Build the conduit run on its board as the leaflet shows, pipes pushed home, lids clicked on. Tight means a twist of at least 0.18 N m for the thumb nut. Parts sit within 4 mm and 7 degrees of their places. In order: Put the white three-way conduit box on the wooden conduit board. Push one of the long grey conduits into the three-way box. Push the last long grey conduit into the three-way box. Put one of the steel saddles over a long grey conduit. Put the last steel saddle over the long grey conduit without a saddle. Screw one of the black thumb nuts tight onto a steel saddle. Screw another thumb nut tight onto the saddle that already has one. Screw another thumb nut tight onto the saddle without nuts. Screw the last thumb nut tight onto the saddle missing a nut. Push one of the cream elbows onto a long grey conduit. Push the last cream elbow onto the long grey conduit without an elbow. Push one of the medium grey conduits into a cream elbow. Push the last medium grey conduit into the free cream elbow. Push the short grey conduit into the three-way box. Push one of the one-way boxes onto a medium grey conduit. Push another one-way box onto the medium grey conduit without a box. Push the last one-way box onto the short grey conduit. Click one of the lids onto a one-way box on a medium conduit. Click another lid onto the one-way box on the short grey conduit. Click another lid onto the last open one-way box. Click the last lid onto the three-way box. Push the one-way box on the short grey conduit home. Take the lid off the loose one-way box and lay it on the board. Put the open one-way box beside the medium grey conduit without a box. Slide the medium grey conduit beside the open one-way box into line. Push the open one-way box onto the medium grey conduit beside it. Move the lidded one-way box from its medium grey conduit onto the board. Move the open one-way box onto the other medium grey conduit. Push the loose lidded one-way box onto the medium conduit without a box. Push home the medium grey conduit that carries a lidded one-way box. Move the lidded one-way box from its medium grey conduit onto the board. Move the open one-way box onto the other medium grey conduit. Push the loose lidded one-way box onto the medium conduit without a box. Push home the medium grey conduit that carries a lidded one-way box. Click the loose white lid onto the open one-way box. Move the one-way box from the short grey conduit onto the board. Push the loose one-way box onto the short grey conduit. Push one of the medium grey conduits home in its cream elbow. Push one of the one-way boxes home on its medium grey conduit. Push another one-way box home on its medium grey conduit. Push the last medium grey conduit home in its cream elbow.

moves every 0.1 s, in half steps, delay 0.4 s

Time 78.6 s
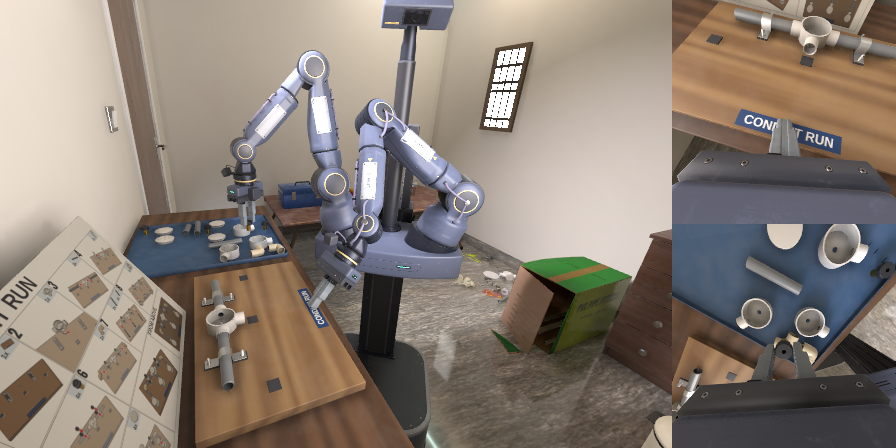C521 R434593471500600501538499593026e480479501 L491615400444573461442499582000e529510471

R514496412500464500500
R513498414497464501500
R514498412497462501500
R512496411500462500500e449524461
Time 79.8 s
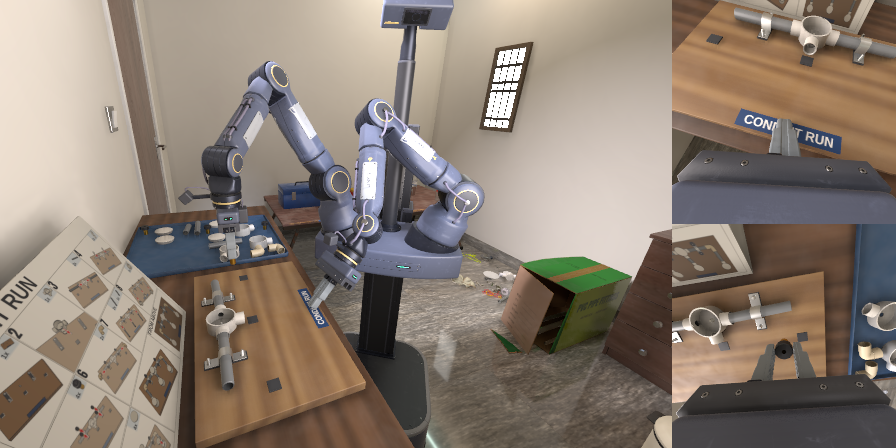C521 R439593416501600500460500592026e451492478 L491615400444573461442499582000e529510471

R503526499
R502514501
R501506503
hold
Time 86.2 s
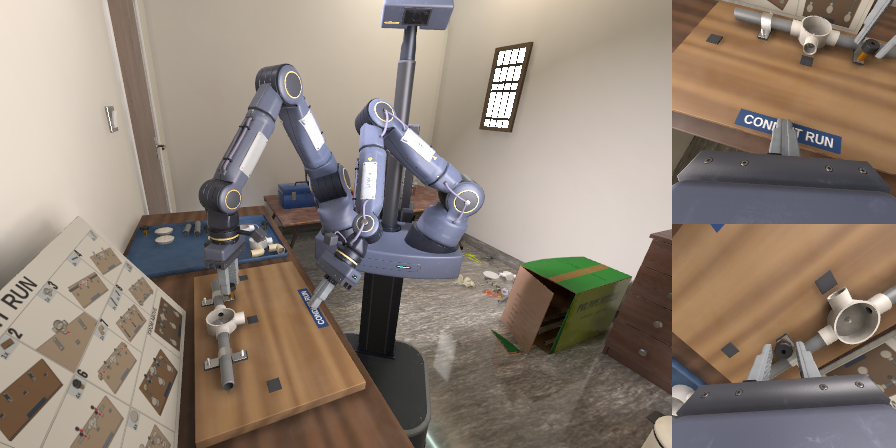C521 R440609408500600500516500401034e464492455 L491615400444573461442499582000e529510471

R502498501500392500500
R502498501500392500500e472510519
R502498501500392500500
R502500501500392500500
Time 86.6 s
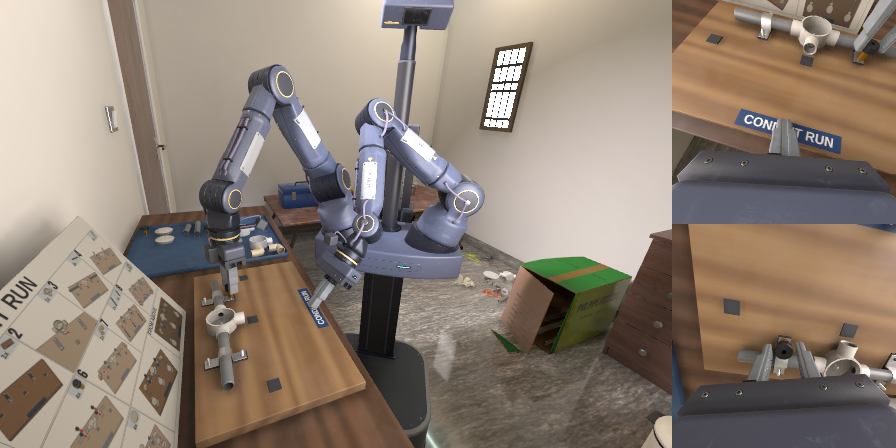C521 R440609408500600500583500444034e459493458 L491615400444573461442499582000e529510471

R503500499500394500500
R503498499500394500500
R502498501500392500500
R502500501500390500500
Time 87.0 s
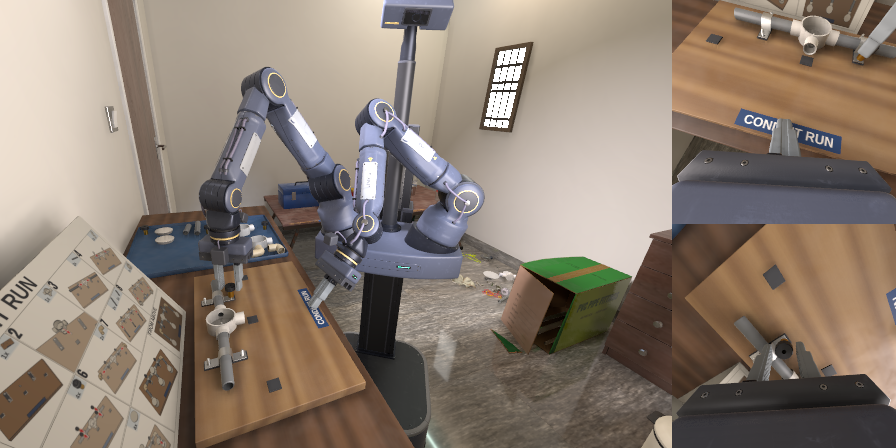C521 R440609408500600500599500512034e454495462 L491615400444573461442499582000e529510471

R502500501499394502500
R502498501499392502500
R504498502500390500500
R504498502500398500489
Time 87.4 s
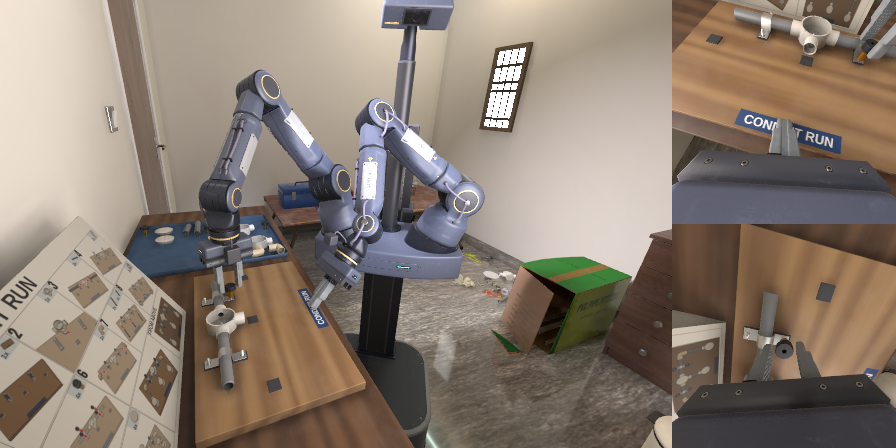C521 R440609408500600500552500585034e449497464 L491615400444573461442499582000e529510471

R502498501500428500500
R502500501500466500500
R502500501500526500500
R502500501500580500500
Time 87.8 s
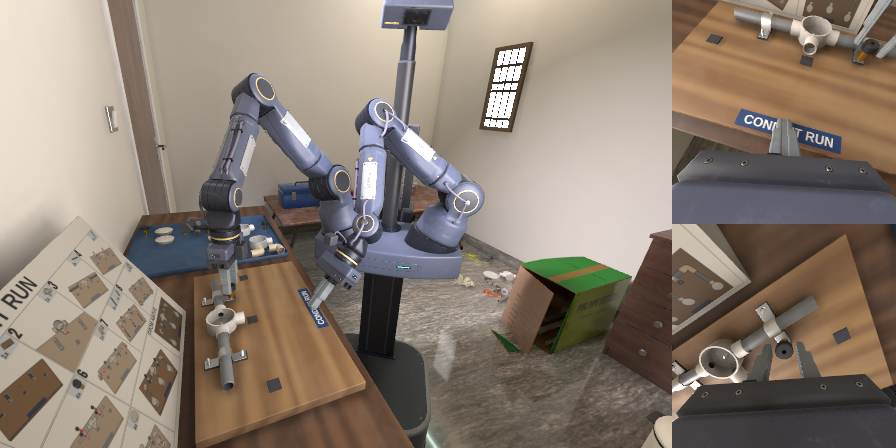C521 R440609408500600500484500599034e446499467 L491615400444573461442499582000e529510471

R502500501500604500500
R502500501500610500495
R502500501500610500500
R502500501500608500500
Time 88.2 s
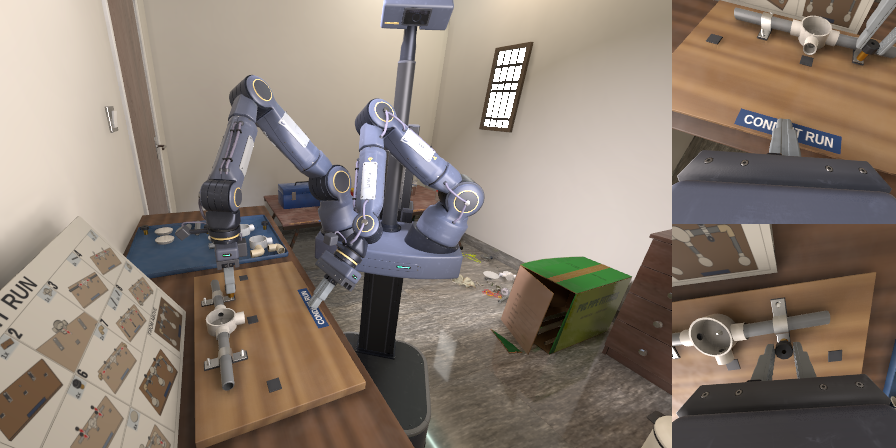C521 R440609408500600500487500599026e447499466 L491615400444573461442499582000e529510471

R502500501500608500500
R502500501500608500500
R502500501500606500500
R502500501500608500500
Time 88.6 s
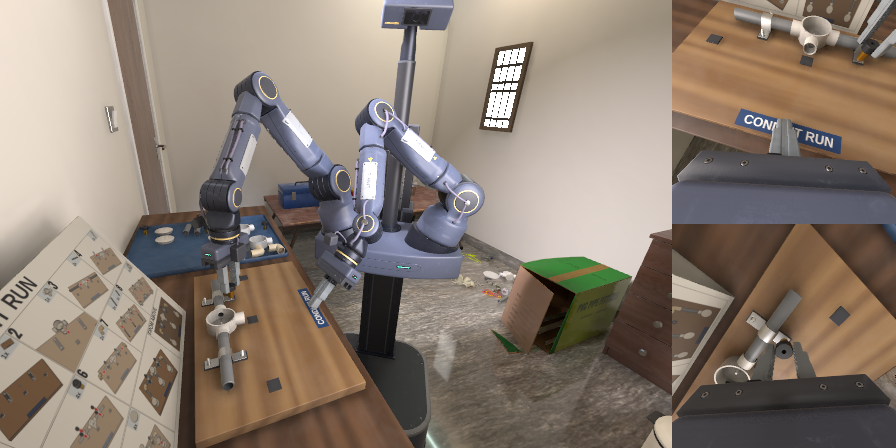C521 R440609408500600500556500583026e451496464 L491615400444573461442499582000e529510471

R502500501500608500500
R502500501500608500500
R502500501500606500500
R502500501500606500500
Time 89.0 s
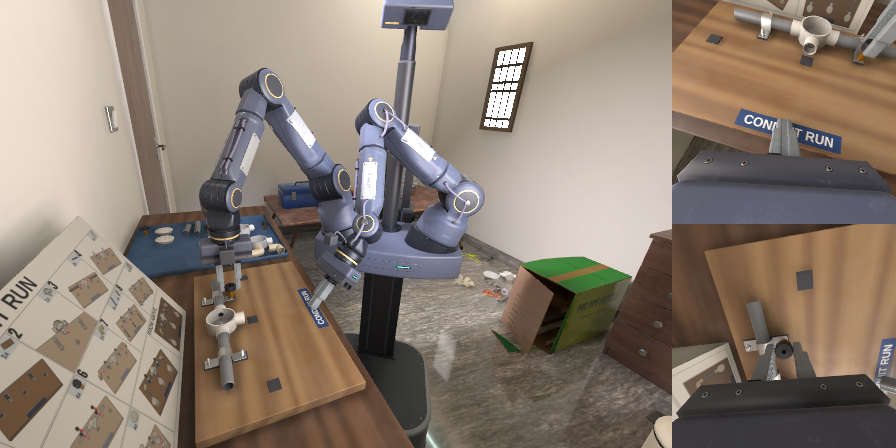C521 R440609408500600500599500517026e455495461 L491615400444573461442499582000e529510471

R502500501500608500500e516496488
R502500501500610500500
R502500501500610500500
R502500501500608500500
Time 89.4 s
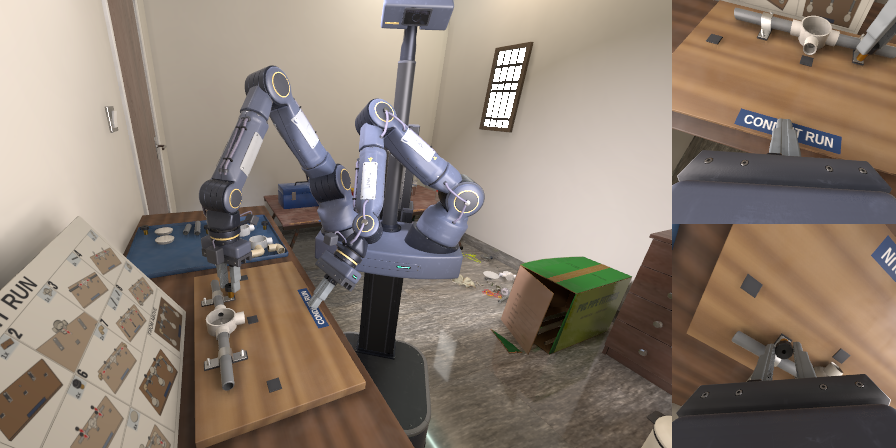C521 R440609408500600500580500440026e460493458 L491615400444573461442499582000e529510471

R502500501500608500500
R502500501500608500500
R502500501500606500500
R502500501500610500500
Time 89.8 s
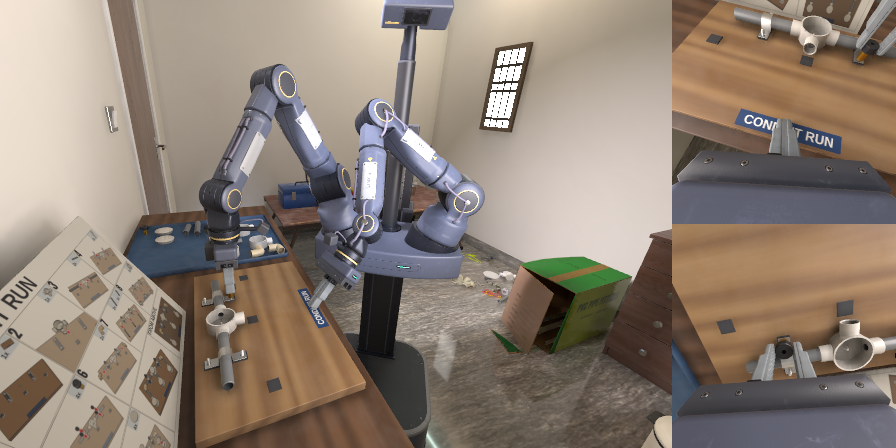C521 R440609408500600500511500401026e464492454 L491615400444573461442499582000e529510471

R502500501500610500500
R502500501500606500500
R502500501500608500500
R502500501500604500510
